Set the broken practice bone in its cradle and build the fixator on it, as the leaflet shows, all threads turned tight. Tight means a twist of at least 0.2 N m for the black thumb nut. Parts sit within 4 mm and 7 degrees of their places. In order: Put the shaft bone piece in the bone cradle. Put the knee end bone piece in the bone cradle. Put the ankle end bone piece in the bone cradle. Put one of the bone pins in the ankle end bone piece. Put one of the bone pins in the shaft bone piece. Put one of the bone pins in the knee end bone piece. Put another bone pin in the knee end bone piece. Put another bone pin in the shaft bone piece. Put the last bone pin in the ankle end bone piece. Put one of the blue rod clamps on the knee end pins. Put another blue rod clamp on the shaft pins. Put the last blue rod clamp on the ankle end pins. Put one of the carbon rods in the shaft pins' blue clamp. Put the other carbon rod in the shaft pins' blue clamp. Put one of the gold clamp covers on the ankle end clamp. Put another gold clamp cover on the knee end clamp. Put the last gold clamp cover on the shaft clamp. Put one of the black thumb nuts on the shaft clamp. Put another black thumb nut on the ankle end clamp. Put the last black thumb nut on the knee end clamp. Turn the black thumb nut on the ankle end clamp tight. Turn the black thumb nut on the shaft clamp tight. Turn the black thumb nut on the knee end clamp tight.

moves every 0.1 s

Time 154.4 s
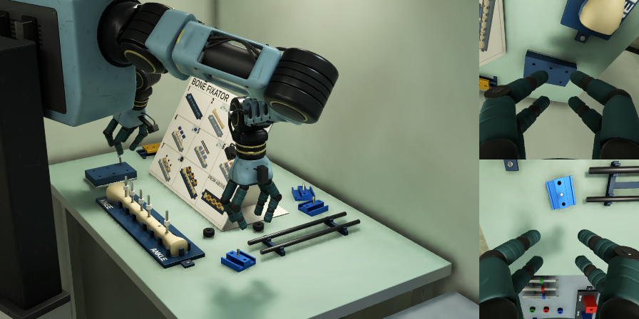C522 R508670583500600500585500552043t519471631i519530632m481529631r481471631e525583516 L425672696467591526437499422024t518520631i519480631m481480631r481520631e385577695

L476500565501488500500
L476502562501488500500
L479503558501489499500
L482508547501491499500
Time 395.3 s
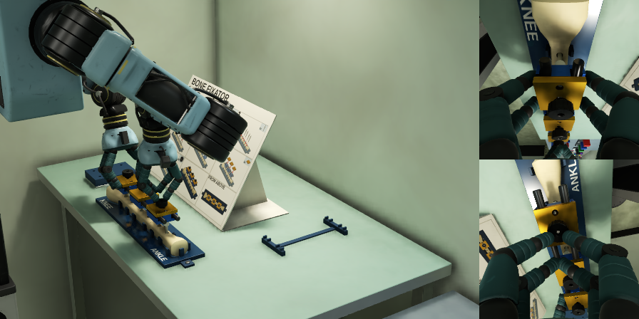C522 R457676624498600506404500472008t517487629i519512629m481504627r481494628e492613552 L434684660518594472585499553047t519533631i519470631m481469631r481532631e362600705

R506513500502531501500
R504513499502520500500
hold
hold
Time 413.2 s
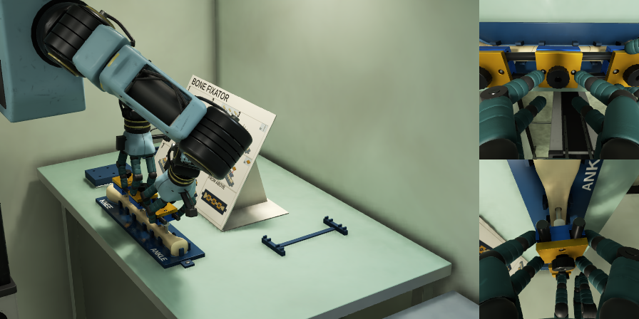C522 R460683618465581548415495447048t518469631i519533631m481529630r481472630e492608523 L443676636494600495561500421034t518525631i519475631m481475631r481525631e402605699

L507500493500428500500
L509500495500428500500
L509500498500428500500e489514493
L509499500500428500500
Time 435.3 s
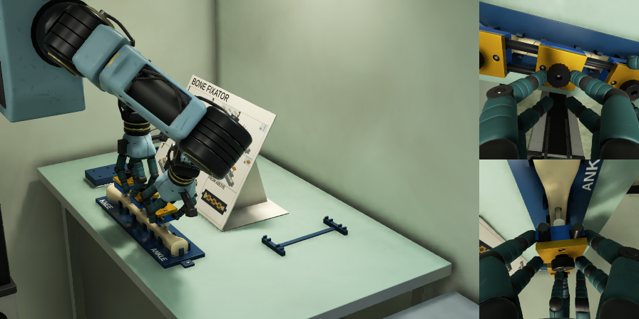C522 R460683618466581548415495448049t519468631i519533631m481529630r481472630e492608523 L443678636494600495561500421022t519518631i519480632m481485630r481516630e403604699

Rt500506500i500487498m500498500r500506499 L496500510499570500500i500505498m500499500r500501500e515480503
Rm500497500r500507499 L498500510500570500500t500495499i500509497m500504499r500497499
Ri500488498r500506499 L500499510500571500500t500493498i500513495m500508497r500492497
Rt500504499i500490498m500499500r500505499 L502499510500571500500t500491497i500515494m500510496r500490496
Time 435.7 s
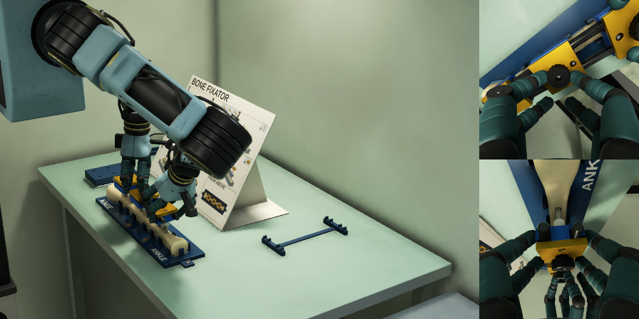C522 R460683618465581548415495448048t519469631i519533631m481528631r481472630e492608523 L442678640492600501485500401021t519518631i519481631m481487629r481514630e407597700

Rt500502499i500492499m500501500r500502499 L504499509500571500500i500514495m500507497r500493497
Rt500501500i500494500m500502501r500501500 L506500508500571500500t500493498i500512496m500502500r500498499
Rt500501500i500495499m500503500r500499500 L508500506500570500500t500494498i500511497m500498501r500502501
Rt500503500i500490499m500500501r500503500 L509499505500570500500t500495499i500509498m500496502r500503502
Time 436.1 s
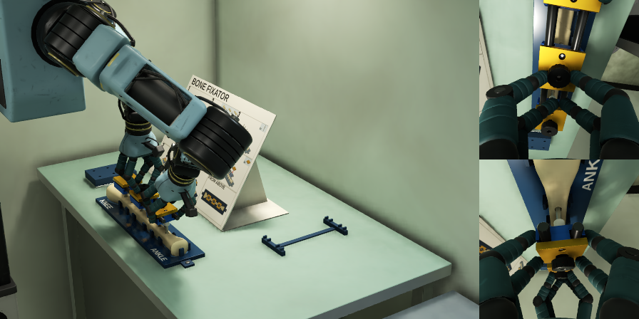C522 R460683618465581548415495448049t519468631i519534631m481529631r481472630e492608523 L444678643495600506417500444020t519518631i519481631m481492628r481508627e412591700

Rt500505499i500488498m500498500r500505499 L510499503500570500500i500508498r500504502
Rr500506499 L510500501500571500500t500496499m500496502
Ri500490498r500505499 L510500499500571500500i500507498m500496501r500504501
Rt500503500i500491499m500499500r500503500 L509500497500571500500t499497499i500505498m500496501r500504501
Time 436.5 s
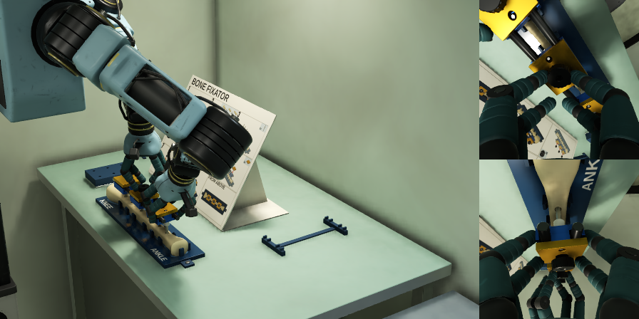C522 R460683618465581548415495447048t519469631i519533631m481528631r481472630e492608523 L447678643501600508402500521021t519518631i519481631m481488629r481512629e416585698

Ri500492499m500501500 L508500495501565500500i500504499m500496501r500504501
Rt500502500r500502500 L506500495501557500500
Ri500493499 L504500496500542500500t500495499i500508498m500502500r500499500
Rm500501500r500501500 L501500497500524500500t500493498i500511496m500505498r500495498
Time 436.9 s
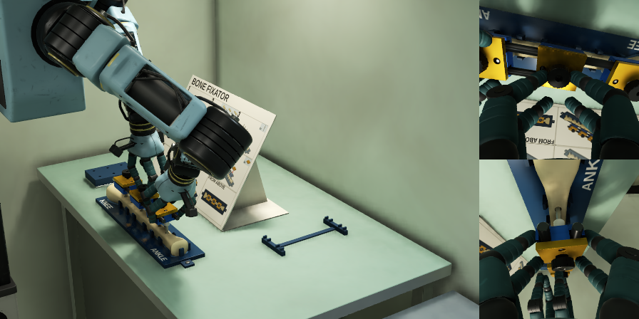C522 R460683618465581548415495448048t519469631i519533631m481529631r481472630e492608523 L450678642506600506438499578021t518518631i519481631m481485630r481515630e421580696

L500500499i500512496m500506498r500494498
Lt500496498i500508497m500501499r500499499
Lt500497499i500506498m500498501r500502501
Rr500503499
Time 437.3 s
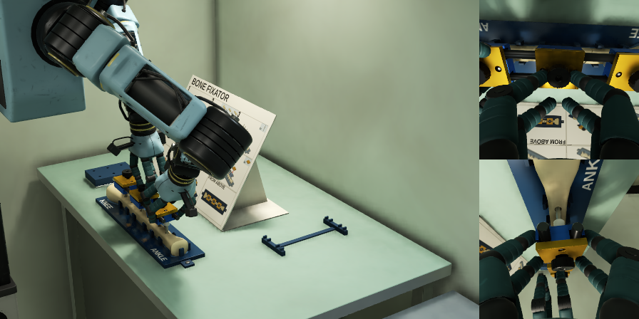C522 R460683618465581548415495448049t519469631i519533631m481529631r481472631e492608523 L450678642507600505445499583021t519518631i519481631m481488629r481512629e421579696

hold
L499499500t500498500i500504499
Lt500499500i500501500m500501500r500499500
Rt500503499i500491498m500500501 Lt500502500i500498500m500499499r500501499
L499499500t500504500i500496500m500497500r500503500
Rm500499500 L499499500500495500500t500506500i500494500m500492500r500507500
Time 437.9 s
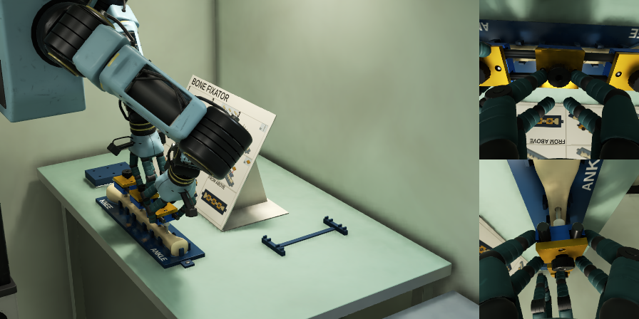C522 R460683618465581548415495448048t519469631i519533631m481529631r481472630e492608523 L450678642507600505445499583025t519521631i519479631m481486629r481514629e421579696

Rt500504500i500490499r500504500 L497499502500483500500t500504500i500496500m500491501r500508501
Ri500489499 L495499503500467500500m500492501r500508501
Rt500505500i500489498m500499500r500505499 L492499505500450500500
Rt500504499i500490498r500504499 L491498504500438500500m500497501r500504501
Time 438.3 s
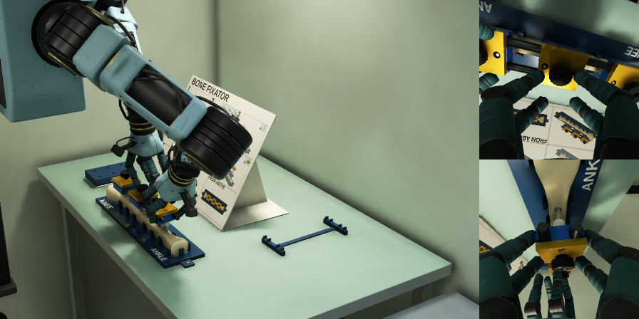C522 R460683618465581548415495447048t519469631i519533631m481529631r481472630e492608523 L449677643505600507422499563033t519524631i519475631m481478630r481522630e419582697

Rt500503499i500492498m500500501r500503499 L489499503500430500500m500498501
Rt500502500i500493499m500501500r500501500 L488499501500428500500
L488500500500427500500
Rt500503500i500490499m500499500r500503500 L488500497500427500500
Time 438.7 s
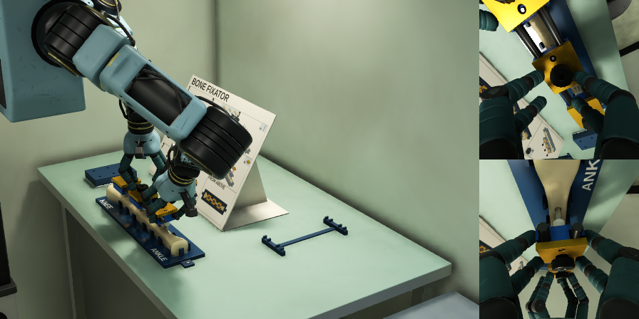C522 R460683618465581548415495447049t519468631i519533631m481529631r481472630e492608523 L446677643498600508401499486033t519524631i519475631m481476631r481524631e414588699

Rt500504499r500504499 L489500495501427500500
L490499493501427500500e488517501
Ri500492499r500503499 L492499491500427500500e488515501
Rt500503500 L494500490500426500500
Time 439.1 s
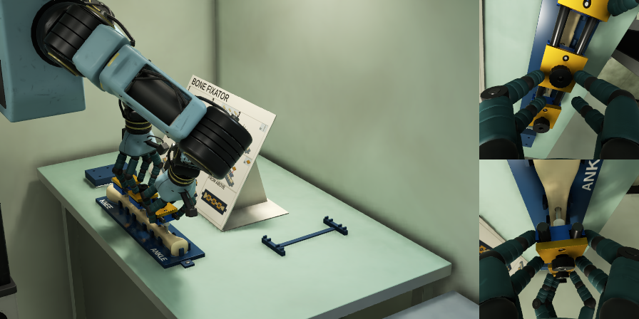C522 R460683618465581548415495447048t519469631i519533631m481529631r481472630e492608523 L442677641493600504445499417033t519524631i519475631m481476631r481524631e410594700

L496500489500426500500
L498500489501427500500
L501500489500427500500
L503500490500427499500
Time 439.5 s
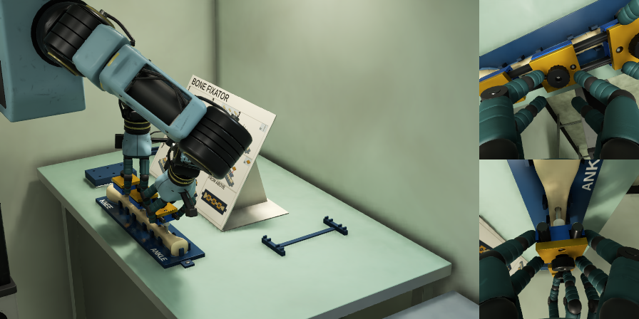C522 R460683618465581548415495447048t519469631i519533631m481529631r481472630e492608523 L442677638492600497526500403033t519524631i519475631m481476631r481524631e405600699

L505500491500427499500
Ri500492499m500501500r500502500 L506500492500427500500
L508501494500427500500
L509501496500430500500
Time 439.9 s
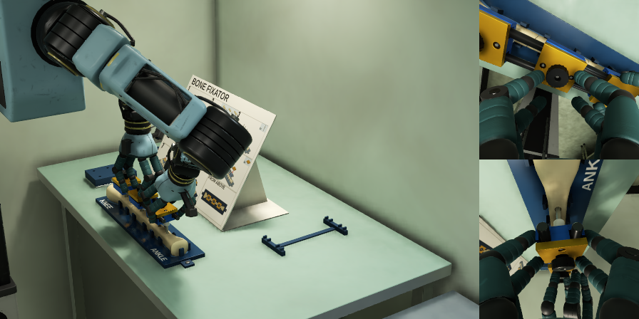C522 R460683618465581548415495447048t519469631i519533631m481529631r481472630e492608523 L444677635497600492590499456033t519524631i519475631m481476631r481524631e400606698

L508501498500437500500
L506501499500450500500
L503501500500470500500
hold
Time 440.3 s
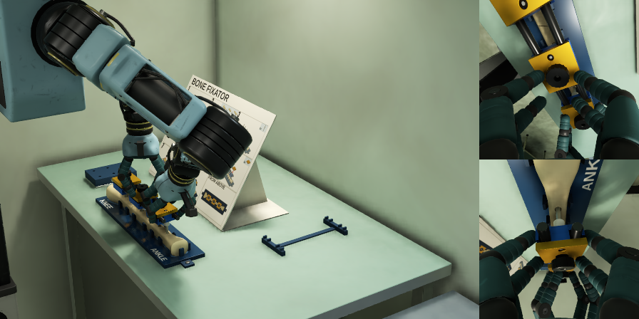C522 R460683618465581548415495447048t519469631i519533631m481529631r481472630e492608523 L447678634502600492599500516033t519524631i519475631m481476631r481524631e397611696

hold
hold
hold
L498500499t500494500i500506500m500505500r500496500
L497500499
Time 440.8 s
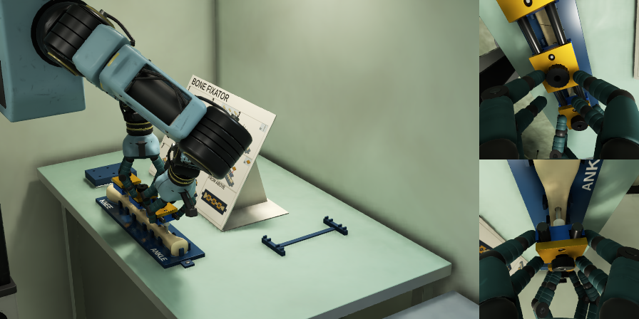C522 R460683618465581548415495447048t519469631i519533631m481529631r481472630e492608523 L447678634502600492598500519028t519522631i519477631m481477631r481523631e397611696

Li500506500m500505500r500495500
L498499499500501500500t500497500i500504500m500504500r500496500
L497499499500510500500t500495498i500508497m500507498r500494498
L496499500500521500500t500488495i500518492m500517493r500484494
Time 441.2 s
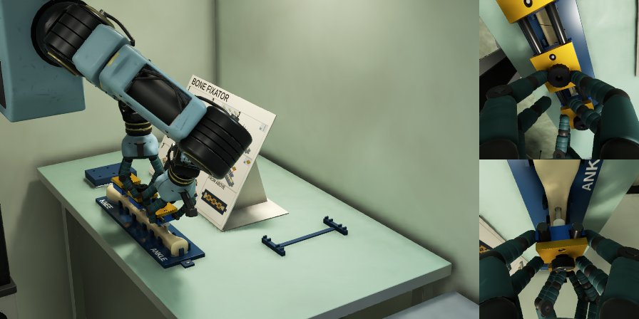C522 R460683618465581548415495447048t519469631i519533631m481529631r481472630e492608523 L446678634501600492599500514021t519519631i519481631m481484630r481517630e397611696

L494500500500537500500t500483493i500525489m500522490r500479491e509488505
L493500501500548500500t500486495i500521491m500515493r500485494
L492499502500555500500i500520492m500506498r500494498
L492499504500558500500t500489497i500517494m500502500r500498500
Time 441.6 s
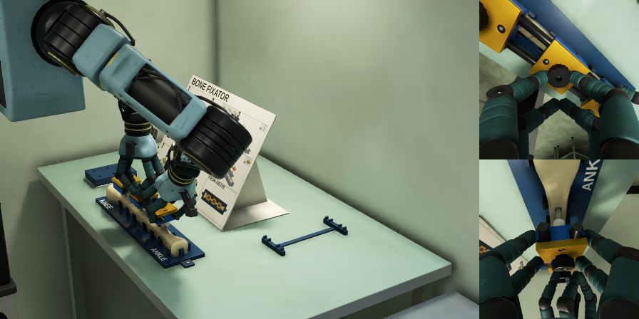C522 R460683618465581548415495447048t519469631i519533631m481529631r481472630e492608523 L444678635497600492592500461019t519517630i519482631m481495626r481507627e400607698

L493499505500559500500t500491497i500515495m500500501r500500501
L494499506500558500500t500492498i500513496m500498501r500501501
L495500506500552500500t500494498i500510497m500496501r500504501
L496500506500544500500t500495499i500508498m500494502r500505502
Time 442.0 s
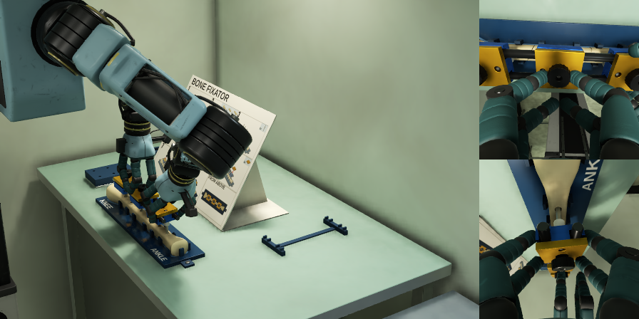C522 R460683618466581548415495448048t519469631i519533631m481529631r481472630e492608523 L442678637493600496550500413020t519518631i519481631m481492628r481509628e403603699

L498500504500529500500t500496499i500506498m500494502r500507502
Lt500497499m500495502
Li500505499m500496501r500504501
Lt500496499i500506498m500499500r500501500
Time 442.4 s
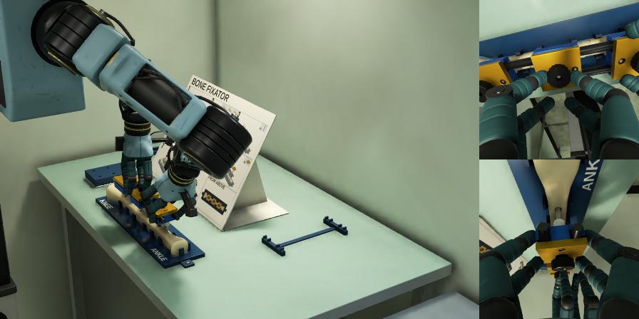C522 R460683618466581548415495448048t519469631i519533631m481529631r481472630e492608523 L442678638492600497533500406021t519518631i519481631m481486630r481515630e405601699

Lt500494498i500509497m500502499r500498499
Lt500493497i500512496m500505498r500495498
L499499500t500496499i500506498m500502499r500498499
Lt500501500i500499500m500498501r500502501
Lt500503500i500497500m500495501r500505501
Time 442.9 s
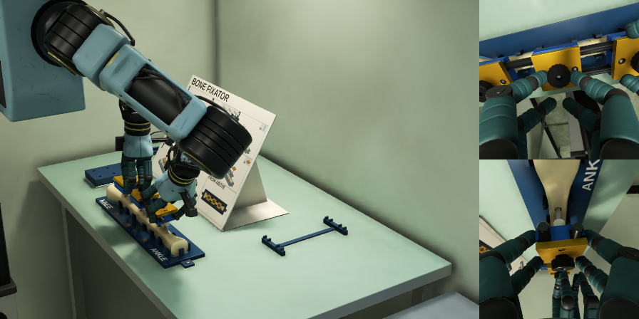C522 R460683618466581548415495448048t519469631i519533631m481529631r481472630e492608523 L442678638492600497533500406022t519519631i519481631m481489628r481513629e405601699

Lt500504500i500495500m500493501r500507501
L499498499500498500500t500506500i500494500m500491501r500508501
L499497498500494500500t500504500i500496500m500492501r500507501
L498495498500490500500i500498500m500493501r500506501
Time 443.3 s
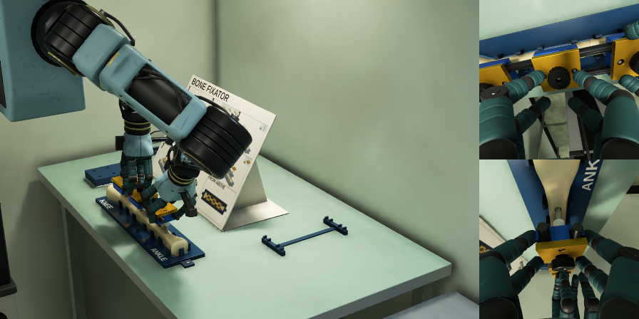C522 R460683618465581548415495447048t519469631i519533631m481529631r481472630e492608523 L442677638492600497535500406033t519524631i519475631m481480630r481520630e404601699

L498494497500488500500
L498495498500489500500m500497501
L499497498i500501500
hold
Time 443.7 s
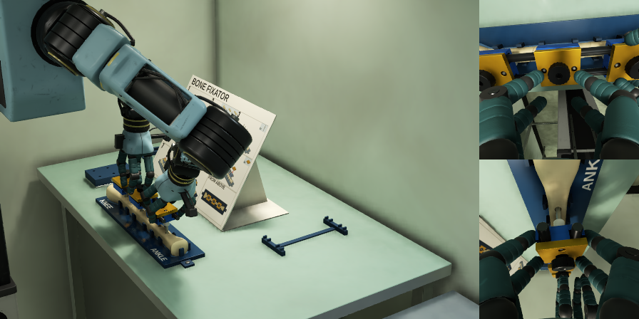C522 R460683618465581548415495447048t519469631i519533631m481529631r481472630e492608523 L442676637493600496546500411034t519525631i519475631m481476631r481524631e404601700

hold
hold
L498499500t500488500i500512500m500512500r500489500
hold
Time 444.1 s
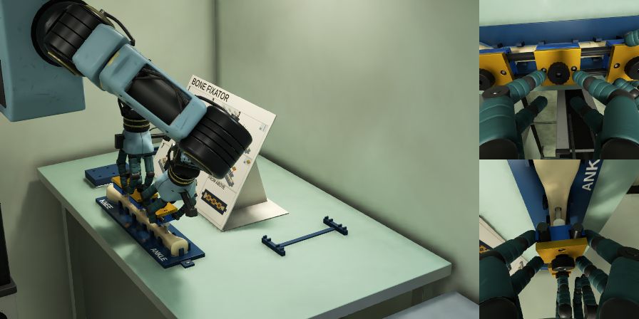C522 R460683618465581548415495447048t519469631i519533631m481529631r481472630e492608523 L442676637492600496547500412024t519519631i519480631m481480631r481520631e404601700

Lt500488500i500513500m500512500r500489500
Lt500497498i500507497m500505498r500496498
L499500500t500497497i500509495m500504497r500497497
Li500509495r500499498
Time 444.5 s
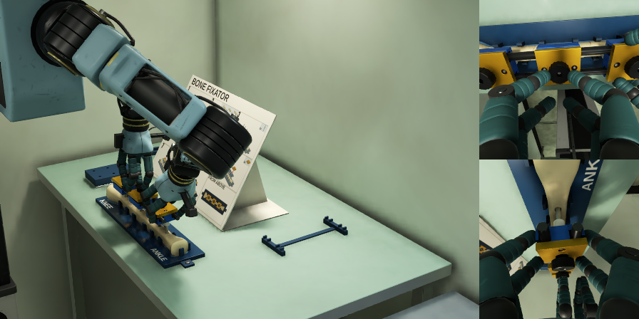C522 R460683618465581548415495447048t519469631i519533631m481529631r481472630e492608523 L442676637493600496547500412018t519517630i519483631m481489629r481512629e403601700

Lt500491498i500512496m500506498r500494499
Li500509498r500495500
Li500509498m500505499r500495499
Lt500495499i500509498m500504499r500496499
Lt500494498i500510496m500504498r500496498
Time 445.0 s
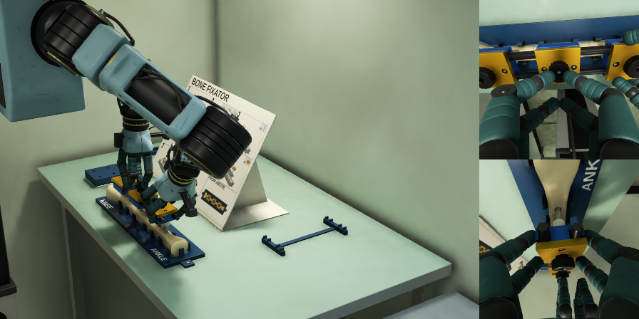C522 R460683618465581548415495447048t519469631i519533631m481529631r481472630e492608523 L442675637493600496547500412008t519512630i519488630m481494628r481508628e403601700

Li500512496m500505498r500495498
L499504500t500492497i500513495m500506497r500494497
L500506500i500514494m500507497r500493497
L500508500t500491496i500515493m500508496r500492496
L501510501t500490496i500516493m500509496r500491496
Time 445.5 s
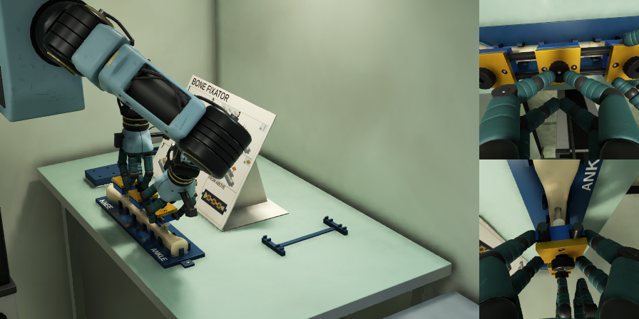C522 R460683618466581548415495447048t519469631i519533631m481529631r481472630e492608523 L442675637493600496547500412008t519512630i519488630m481495627r481507628e404601700

Lt500489495i500518492m500510495r500490495
L500510501i500519492r500489495
Lt500488495i500520491m500511494r500487494
L499510500499500501500t500487495i500521490m500513493r500486493
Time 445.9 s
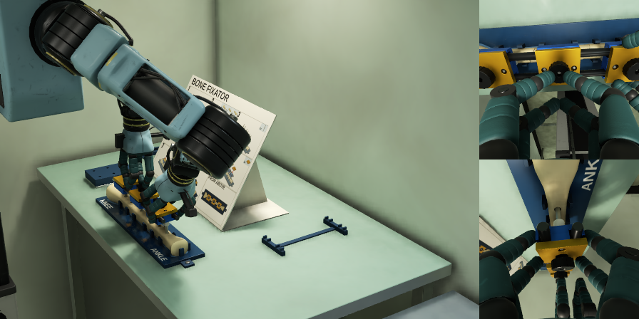C522 R460683618466581548415495448048t519469631i519533631m481529631r481472630e492608523 L442675637494600497547500412009t519512629i519487629m481495627r481506628e404601700

Lt500486494i500522489m500514492r500486492
Lt500485494i500524489m500515492r500485492
Lt500485493i500525488m500516491r500484490
L498510502499512502500t500484493i500526487m500517490r500483490
L497510504499529502500t500483492i500527486m500518489r500482489
